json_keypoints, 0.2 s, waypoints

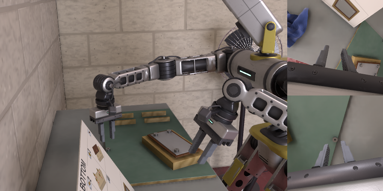R 608 -98 69, 0 0 -100, 92 39 0, 31. L 404 281 165, 39 -17 -90, 23 -93 28, 33. Base. Camera 718 1004 585, -21 -93 -31, -97 23 -2
{"right": {"points": [608.2, -98.7, 188.9, 584.2, -108.2, 69.0, 631.2, -88.0, 68.9]}, "left": {"points": [356.8, 301.3, 273.3, 410.3, 255.9, 172.3, 398.0, 305.7, 157.6]}, "base": [0.0, 0.0, 0.000]}

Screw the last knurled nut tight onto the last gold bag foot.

{"right": {"points": [608.2, -97.3, 181.6, 584.8, -108.1, 61.6, 631.8, -87.7, 61.5]}, "left": {"points": [356.7, 301.2, 273.5, 410.2, 255.8, 172.6, 397.9, 305.5, 157.8]}}
